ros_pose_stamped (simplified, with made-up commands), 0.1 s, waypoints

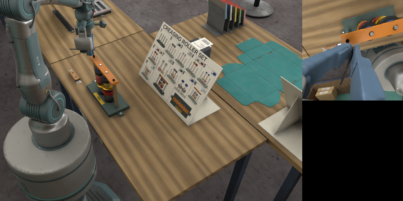R 361 153 228, -1 0 -100, -69 -73 1, 4. Base. Camera -264 -873 1111, 49 50 -71, 71 -70 0
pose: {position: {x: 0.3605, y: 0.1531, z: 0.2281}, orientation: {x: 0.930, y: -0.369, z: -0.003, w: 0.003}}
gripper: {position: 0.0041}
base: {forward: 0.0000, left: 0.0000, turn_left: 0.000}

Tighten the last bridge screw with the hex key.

pose: {position: {x: 0.3617, y: 0.1594, z: 0.2275}, orientation: {x: 0.976, y: -0.217, z: -0.005, w: 0.004}}
gripper: {position: 0.0000}
base: {forward: 0.0004, left: 0.0007, turn_left: 0.000}
